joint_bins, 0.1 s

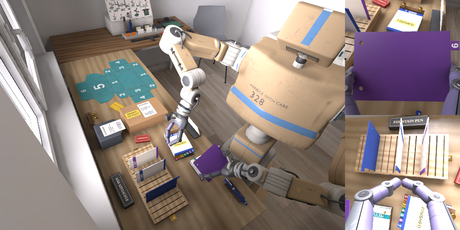R joints 114 38 -118 124 -61 -24 -85, 454 -240 176, 52 6 -86, -18 -97 -18, 0, tips 0 -11 145, 0 6 145. L joints 58 16 -64 92 -62 -8 148, 363 -56 114, -5 -74 -67, -100 0 7, 126, tips 0 79 143, 0 -81 141. Torso joints 426. Base. Camera 861 111 914, -52 -45 -72, -70 71 7

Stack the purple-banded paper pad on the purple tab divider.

122 122 123 124 123 119 133 16 128 128 128 128 128 128 132 122 118 136 115 119 132 255 128 128 128 128 128 128 128 128 128 128
